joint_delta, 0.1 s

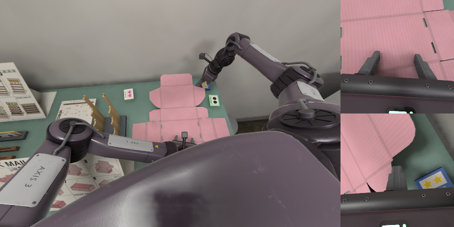R joints 43 58 -44 61 -74 4 38, 532 -412 904, 19 40 -90, 69 -70 -16, 0. L joints 63 -12 -128 93 -21 -66 130, 293 -197 838, 57 -42 -71, -59 -81 0, 70. Torso joints 821. Base. Head -26 60. Camera 114 -31 1515, 45 -22 -87, -43 -90 0

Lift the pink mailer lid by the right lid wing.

R545570432597480572573500 L493497495482500518499501 B500500500
